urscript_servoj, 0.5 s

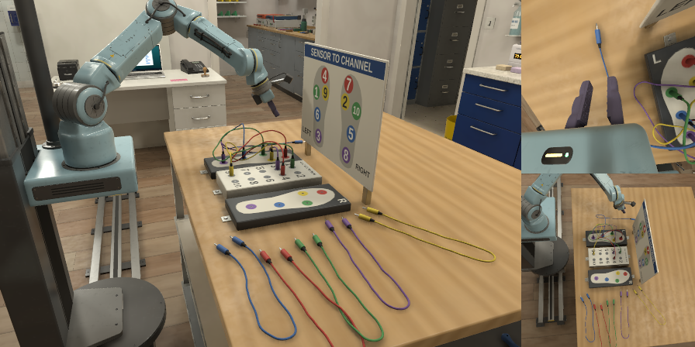R joints -43 54 -64 103 69 46 118, 661 12 125, 47 -8 -88, -16 -99 0, 23. Torso joints 514. Base. Camera 205 -1212 480, 28 87 -41, 95 -31 0
servoj([-0.7441, 0.9462, -1.1167, 1.7986, 1.1989, 0.8062, 2.0558])
rq_move(172)
set_torso([0.514])
set_base([0.000, 0.000, 0.0000])

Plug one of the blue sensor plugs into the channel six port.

servoj([-0.6910, 1.1253, -1.0556, 1.7012, 1.5411, 0.6688, 2.0057])
